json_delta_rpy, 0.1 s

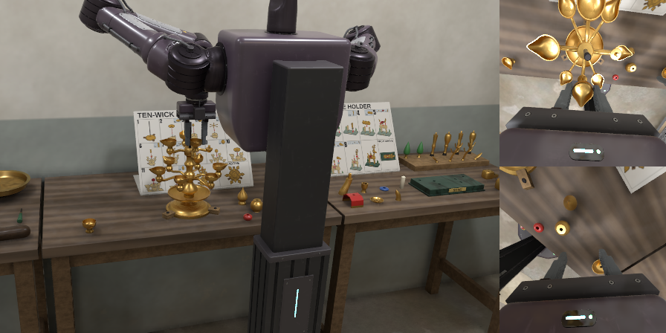R 369 -153 920, 0 1 -100, 79 -61 0, 62. L 343 131 1042, 0 0 -100, 0 -100 0, 39. Base. Camera -1130 516 1536, 87 -34 -35, -34 -94 6

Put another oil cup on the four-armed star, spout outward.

{"left": {"position": {"x": 1.1, "y": 0.3, "z": -2.2}, "grip": 0.28}}
